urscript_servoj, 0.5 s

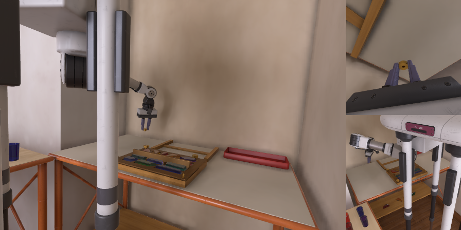R joints -37 105 111 95 90 68 86, 816 -27 96, 19 14 -97, -60 80 0, 23. Torso joints 637. Base. Camera -297 -371 297, 98 16 -10, 16 -98 6
servoj([-0.6518, 1.8324, 1.9415, 1.6575, 1.5791, 1.1943, 1.4931])
rq_move(201)
set_torso([0.637])
set_base([0.000, 0.000, 0.0000])

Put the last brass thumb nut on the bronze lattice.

servoj([-0.5684, 1.8898, 1.9363, 1.9032, 1.4951, 1.3269, 0.5178])
rq_move(255)
set_base([0.000, 0.000, -0.0002])
